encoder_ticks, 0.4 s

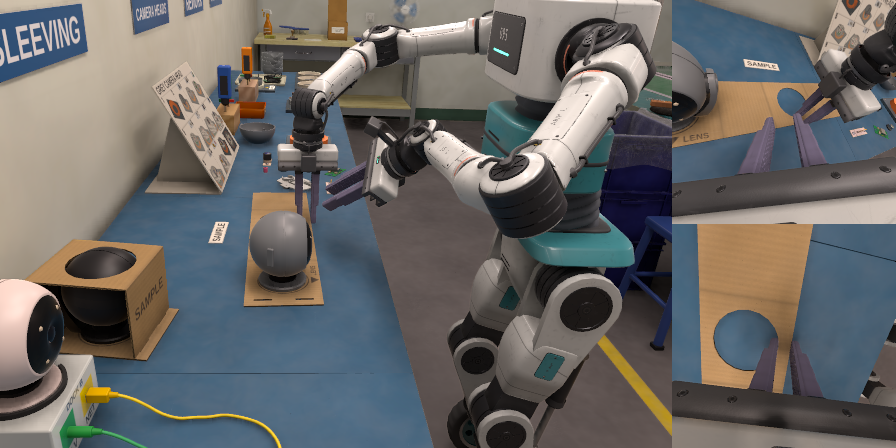R joints 82 18 -104 75 -94 72 -37, 511 -84 12, 0 0 -100, -99 -11 0, 19. L joints 53 48 -85 130 12 -54 -78, 456 38 111, 65 -48 -59, -14 -84 53, 30. Torso joints 392. Base. Camera 469 1093 517, -2 -91 -40, -100 0 4
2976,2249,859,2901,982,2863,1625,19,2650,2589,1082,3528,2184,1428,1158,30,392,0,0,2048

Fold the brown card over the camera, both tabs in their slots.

2979,2245,858,2901,981,2869,1629,13,2645,2583,1074,3527,2156,1427,1149,30,392,0,0,2048
